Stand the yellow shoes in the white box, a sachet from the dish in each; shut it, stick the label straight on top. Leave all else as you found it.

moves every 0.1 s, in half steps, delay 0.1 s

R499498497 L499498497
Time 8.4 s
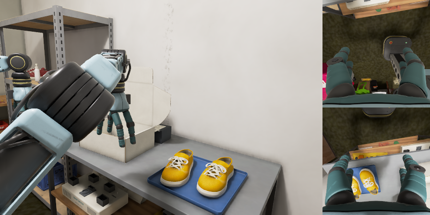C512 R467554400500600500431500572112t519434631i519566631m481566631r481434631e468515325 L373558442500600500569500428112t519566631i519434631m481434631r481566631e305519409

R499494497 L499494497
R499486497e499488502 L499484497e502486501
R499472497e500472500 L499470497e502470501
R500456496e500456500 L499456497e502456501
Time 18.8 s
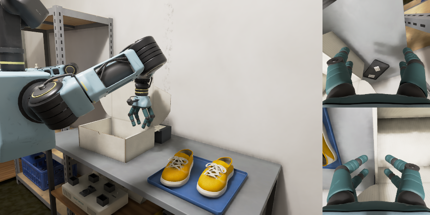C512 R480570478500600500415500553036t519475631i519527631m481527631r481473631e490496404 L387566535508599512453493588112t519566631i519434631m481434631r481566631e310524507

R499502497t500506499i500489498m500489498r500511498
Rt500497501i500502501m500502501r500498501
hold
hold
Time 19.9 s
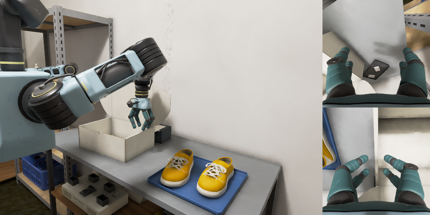C512 R480570478500600500415500553033t519475631i519524631m481524631r481476631e490496404 L386566535508599512453493588112t519566631i519434631m481434631r481566631e310524507

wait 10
R499506497t500503499i500496499m500496499r500504499
R499516497t500506499i500491498m500491498r500509498
R501532498t500502499i500496499m500496499r500504499
R500544500t500499501i500502501m500502501r500498501
R501550498t500498501e500516514
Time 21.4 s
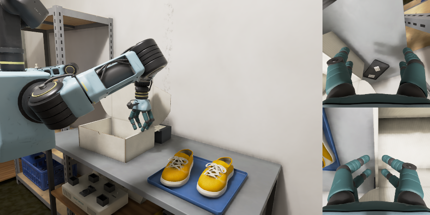C512 R480573478500600500415500553024t519479630i519519630m481519630r481481630e490497405 L386566535508599512453493588112t519566631i519434631m481434631r481566631e310524507

R499548497t500503501i500497501m500497501r500503501
R499538497t500505500i500496500m500496500r500504500
R499526497t500505500i500495500m500495500r500505500
Rt500505500i500495500m500495500r500505500
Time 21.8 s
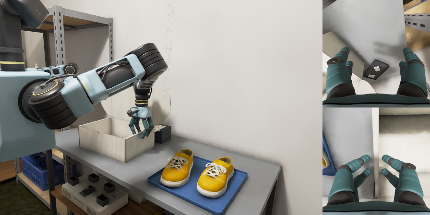C512 R480581478500600500415500553023t519480631i519519631m481519631r481481631e491500407 L387566535508599512453493588112t519566631i519434631m481434631r481566631e310524507

Rt500505500i500495500m500495500r500505500
R499502497t500505500i500495500m500495500r500505500
R500500496t500505500i500495500m500495500r500505500
R504500493t500505500i500495500m500495500r500505500
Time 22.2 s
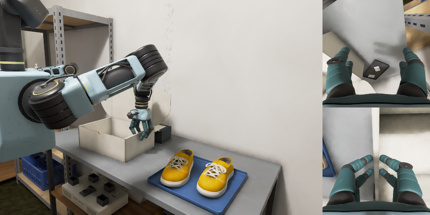C512 R480583478500600500415500553011t519487631i519513631m481513631r481487631e491501407 L386566535508599512453493588112t519566631i519434631m481434631r481566631e310524507

R509498487t500505500i500495500m500495500r500505500e511510490
R517500478t500502499i500498499m500498499r500502499e520518480
R525500469500502500500t500506496i500490495m500489495r500509495e522512469
R534500458t500511494i500481490m500481490r500517491
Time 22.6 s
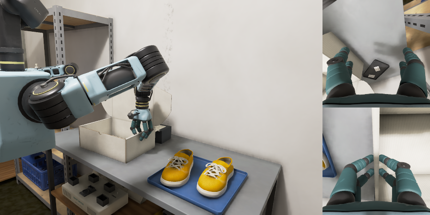C512 R481583477500600500415500553007t519489632i519512632m481512632r481489632e493502405 L386566535508599512453493588112t519566631i519434631m481434631r481566631e310524507

R541500451t500514493i500477488m500477488r500521489
R545498445500502500500
R545498445m500479489e528516442
R540498449500502500500i500479489e525518447
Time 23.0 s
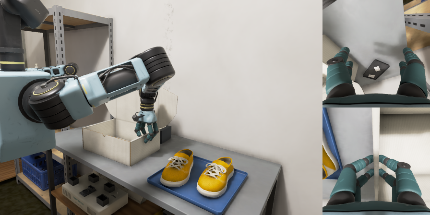C512 R488583469500600500416500554004t519490630i519510630m481510631r481490630e497502397 L387566535508599512453493588112t519566631i519434631m481434631r481566631e310524507

R535498456
R526498467
R517498478
R509500487
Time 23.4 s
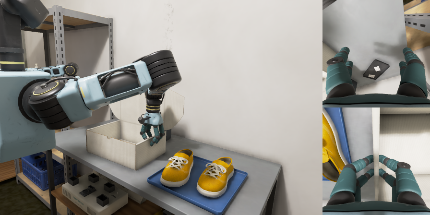C512 R495583461500600500416500555004t519490630i519510630m481510631r481490630e501505388 L387566534508599512453493588112t519566631i519434631m481434631r481566631e310524507

Rt500510495i500484492m500484492r500516492
R501498498500502500500t500503499i500494498m500494498r500506498
Rt500499500i500501500m500501500r500499500
R498498499t500497500i500503500m500503500r500497500
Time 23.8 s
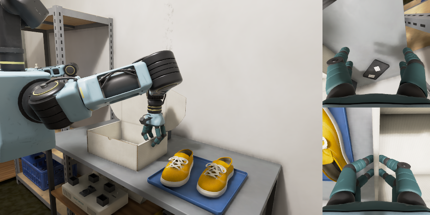C512 R495583460500600500416500555005t519490630i519511631m481511631r481490630e501505387 L387566535508599512453493588112t519566631i519434631m481434631r481566631e310524507

Rt500495500i500505500m500505500r500495500
Rt500482500i500518500m500518500r500482500
Rt500472500i500527500m500528500r500472500
Rt500471500i500530500m500530500r500470500
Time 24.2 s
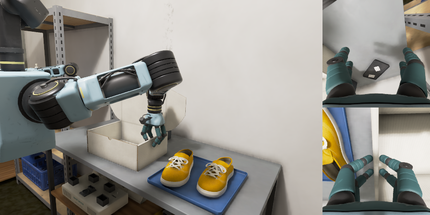C512 R495583461500600500417500555019t519482631i519517631m481517631r481483631e501505387 L387566534508599512453493588112t519566631i519434631m481434631r481566631e310524507

hold
Rt500491500
Rr500495500
hold
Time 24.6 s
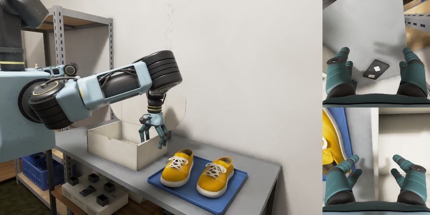C512 R495583461500600500417500555075t519454631i519545631m481545631r481455631e501505387 L387566534508599512453493588112t519566631i519434631m481434631r481566631e310524507

hold
hold
R499490497 L510502499500498500500t500488500i500512500m500512500r500488500
R502478497 L523508501501496498500
R506460494 L542518508502494497500t500489500i500511500m500511500r500489500
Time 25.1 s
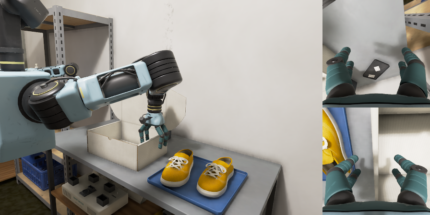C512 R495582461500600500417500555077t519453631i519547631m481547631r481453631e501505387 L387566535508599512452493588104t519560632i519439632m481439632r481561632e310524507

R514446490500498500500 L562526518500492496500t500489499i500510499m500510499r500490499
R530438483500496500500 L579538532502488494500t500489498i500511500m500511500r500489500
R545440474500494500500 L592546545502484494500t500489493i500511495m500511495r500489495
R567458462500492500500e502494463 L596552557503482492500t500485485i500512489m500512489r500488489
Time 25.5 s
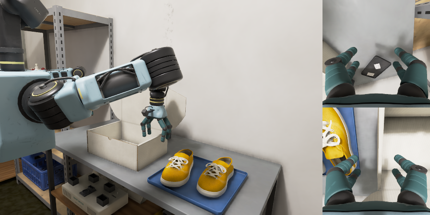C512 R498573459500600500416500554077t519453631i519547631m481547631r481453631e501503384 L398571539509599512447494585077t519545630i519452631m481452631r481548631e318525512

R582478453500492500500 L596554565504482491500t500484483i500517482m500517482r500483482
R595502449498490499500 L595556571504482491500t500488486i500515484m500515484r500485484e597518522
R596516447498488499500e514536464 L594558572504482491500t500502500i500502498m500502498r500498498e601516517
R588524452498488499500 L593558574504482491500t500497499i500504498m500504498r500496498
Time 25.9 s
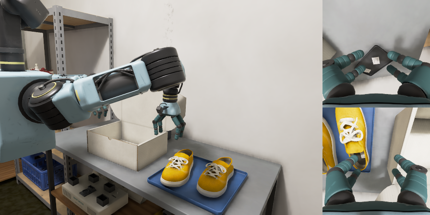C512 R515570451500600500413500549077t519453631i519547631m481547631r481453631e502505375 L417582552512598514437497578043t519529613i519470615m481470615r481530615e338528518

R575524458500490500500 L590556575504484491500t500499499i500500499m500500499r500500499
R554516468 L580550568504484491500t500494496i500506496m500506496r500494496
R536510478499496497500 L567544558504486491500t500494497i500509496m500509496r500491496
R518504488 L550532544504490493500t500500499i500502497m500502497r500498497
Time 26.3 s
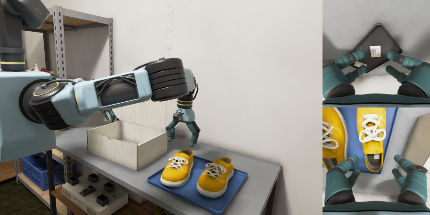C512 R526574445499600500410499545077t519453631i519547631m481547631r481453631e503509371 L432591564515598515430500572036t519525611i519474614m481474614r481526614e356532517

L534522529503494495500t500500499i500501498m500501498r500499498
R499500497 L518510516t500503500i500497498m500497498r500503498
R498498499500500500500 Li500498499m500498499r500502499
R498498499
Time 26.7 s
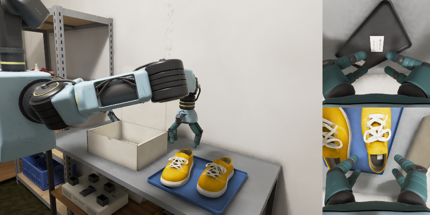C512 R527574444500600500410500544077t519453631i519547631m481547631r481453631e504510371 L436594568517597517429500570036t519526611i519474611m481474611r481526611e363534516

hold
L498498499
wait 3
R496498500 L496498500
hold
hold
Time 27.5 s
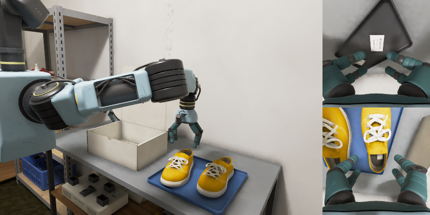C512 R527574444500600500410500544077t519453631i519547631m481547631r481453631e504510371 L436594568517597517429500570037t519527611i519473611m481473611r481527611e363534516

hold
hold
R499508502500498500500t500501500i500499500m500499500r500501500
R500520504500496500500
R500540507500494500500
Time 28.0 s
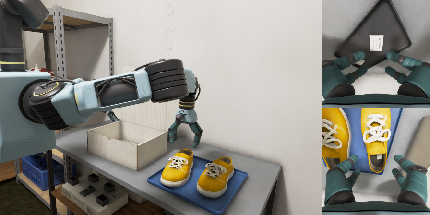C512 R527575444500600500410500544077t519454631i519546631m481547631r481453631e504510372 L436594568517597517429500570037t519527611i519473611m481473611r481527611e363534516

R499558509500494500500
R498570506
R499576502e504520517
R498568499
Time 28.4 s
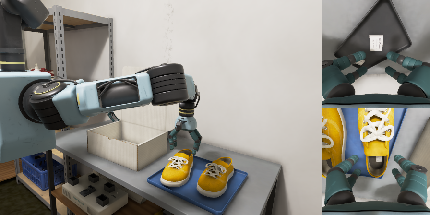C512 R527583446500600500409500541076t519454631i519546631m481546631r481454631e504513374 L436594568517597517429500570037t519527611i519473611m481473611r481527611e363534516

R497556498
R497538498
R498524499
hold
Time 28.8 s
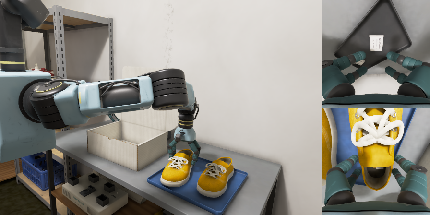C512 R527594446500600500409500541076t519454631i519546631m481546631r481454631e505516376 L436594568517597517429500570037t519527611i519473611m481473611r481527611e363534516

hold
hold
Rt500505500i500495500m500495500r500505500
hold
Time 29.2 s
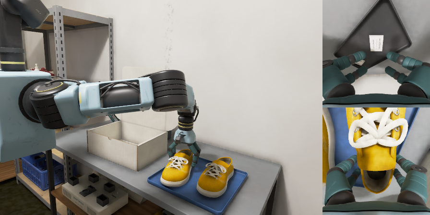C512 R527596446500600500409500541076t519454631i519546631m481546631r481454631e505516376 L436594568517597517429500570037t519527611i519473611m481473611r481527611e363534516

R498500499t500505500i500495500m500495500
Rt500505500i500495500m500495500r500505500
Rt500505500i500495500m500495500r500505500
Rt500501500i500495500m500499500r500505500
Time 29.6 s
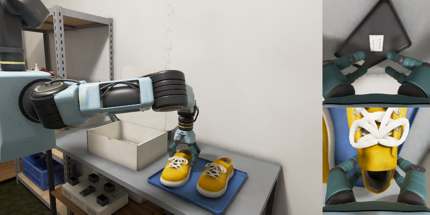C512 R527596446500600500409500541065t519460631i519541631m481541631r481460631e505516376 L436594568517597517429500570037t519527611i519473611m481473611r481527611e363534516

Rt500499500i500501500m500501500r500505500
Rm500501500r500505500
Rt500506500i500492500m500492500r500507500
Rt500517498i500475496m500475496r500522495
Rt500526495i500461490m500461490r500536489
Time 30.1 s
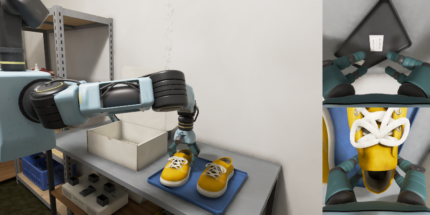C512 R527596446500600500409500541063t519461631i519540631m481540631r481464631e505516376 L436594568517597517429500570037t519527611i519473611m481473611r481527611e363534516

Rt500527493i500459487m500459487r500540485
Rr500539486
hold
Rr500536487
Rt500523495
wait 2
R497486498 L498506499
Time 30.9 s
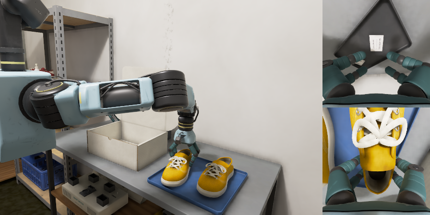C512 R527596446500600500409500541054t519466630i519535631m481536631r481468631e505516376 L436594568517597517429500570037t519527611i519473611m481473611r481527611e363534516

R497470498 L498514499
R498444499500498500500 L498526499
R497418498500496500500 L497536498
R494392498500490500500e493466488 L497542498
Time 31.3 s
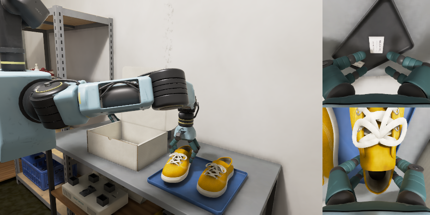C512 R527590446500600500408500540054t519466630i519535631m481536631r481468631e505515375 L436597568517597517429500570037t519527611i519473611m481473611r481527611e363535516

R484378495500480500500e491460487 L497542498
R467378493500468500500e489458484 L496534500
R445392489497456501500 L497526498
R418418490497448501500 L497516498
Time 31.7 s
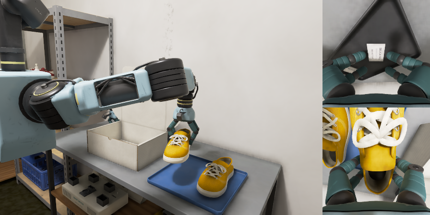C512 R524570445500600501404500528054t519466630i519535631m481536631r481468631e503509371 L436604568517597517429500570037t519527611i519473611m481473611r481527611e364538515

R398444496497444501500 L498510499t500496498i500504498m500504498r500496498
R385470516499442502500 L498510499t500490498i500510498m500510498r500490498
R379488536499440502500e494480534 Lt500489499i500511499m500510498r500490498
R381498559499440502500e493478562 Lt500495500i500505500m500506499r500494499
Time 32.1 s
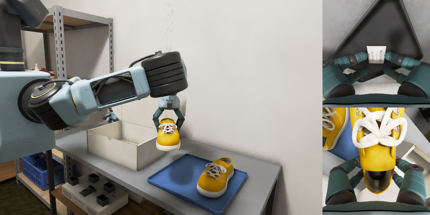C512 R507561446500600501400500496054t519466630i519535631m481536631r481468631e502506369 L436605568517597517429500570025t519520609i519479609m481478610r481522610e365539514

R385502576499440502500e489478588 Lt500496501i500504501m500506500r500494500
R391506592499440502500e483482603 Lt500499500i500501500m500501500r500499500
R397508600499440502500e476488615 Lt500497499i500504498m500503498r500497498
R401506605500440500500e469494618 Lt500495497i500508496m500506496r500494496
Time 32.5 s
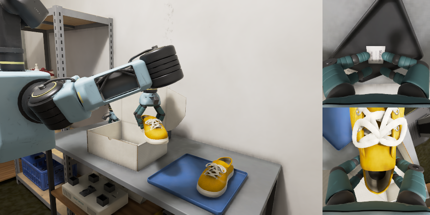C512 R488562459500600500408500461054t519466630i519535631m481536631r481468631e501502381 L436605568517597517428500570020t519517609i519481609m481484609r481516609e365539514

R403506606502440501500e461502620 Lt500494497i500510495m500508495r500492495
R404506605502440501500e453508617 L498504499t500494497
R407508604502442501500e444512613 L498502499
R414506597502446501500e440514604 L498496499t500494497i500510495
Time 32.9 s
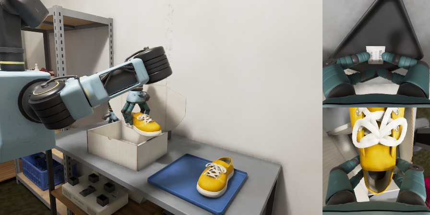C512 R472563477500600499427500432054t519466630i519535631m481536631r481468631e494501401 L436605568517597517428500570020t519517608i519481608m481491605r481509605e365539514

R421506585502454501500e440516590 L498488499
R440504564502464501500 L498472499
R458504542502476501500 L498456499
R477500521503486499500 L498440496t500495498i500507497m500498502r500502502
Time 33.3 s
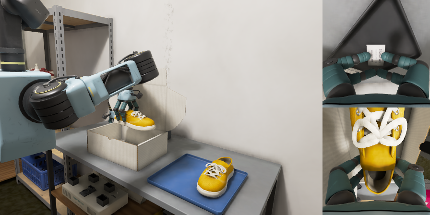C512 R460564491500600499447499415054t519466630i519535631m481536631r481468631e485503417 L436603569517597517428500570018t519516608i519482608m481492604r481508604e365538515

L499436494t500497499i500505498m500496503r500504503e495468504
L500444496
L499458497
R499500497 L499476497m500499501r500501501
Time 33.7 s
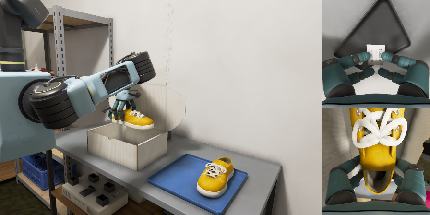C512 R458564493500600500450500413054t519466630i519535631m481536631r481468631e482504420 L436593568517597517428500570018t519516609i519482609m481489607r481511607e363533516

hold
hold
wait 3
R502498497 L500498496
R503498495
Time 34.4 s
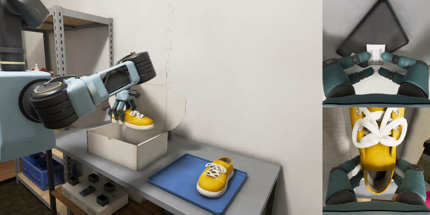C512 R458564493500600500450500413054t519466630i519535631m481536631r481468631e482504420 L436591568517597517428500570018t519516609i519482609m481488607r481512607e363532516

hold
hold
hold
hold
R504508500 L490494489
